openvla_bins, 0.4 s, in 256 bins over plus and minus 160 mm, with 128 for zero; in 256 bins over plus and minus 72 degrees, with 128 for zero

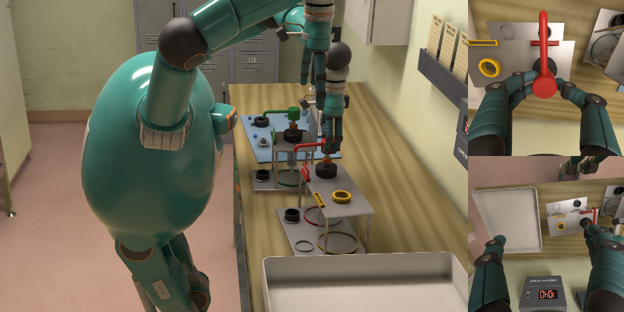R 167 -138 1257, 0 90 43, -4 -43 90, 126, tips 0 -75 146, 12 74 147, -12 74 147. L 239 -28 1544, -1 90 44, -11 -44 89, 24, tips 0 21 144, 12 -21 145, -12 -21 146. Base. Camera 868, 0 -90 -43

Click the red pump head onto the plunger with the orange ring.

128 128 128 128 128 128 255 128 128 128 128 128 128 128 128 128 128 125 127 128 128 128 51 128 153 140 128 108 135 128 107 136 128 128 128
